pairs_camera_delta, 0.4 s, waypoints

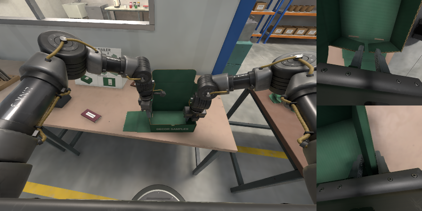R 193 85 692, 0 51 86, 100 0 0, 30. L -51 46 665, 7 71 70, -10 70 -71, 28. Base. Head 1 48. Camera 609, 0 -67 -74

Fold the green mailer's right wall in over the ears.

R: position x=-10 y=-5 z=-3 rotation rx=-0.1 ry=+0.0 rz=-0.1 grip=+8 | L: position x=-1 y=+8 z=+10 rotation rx=+0.1 ry=+0.2 rz=+0.2 grip=+2 | base forward=+0 left=+0 turn_left=+0.0
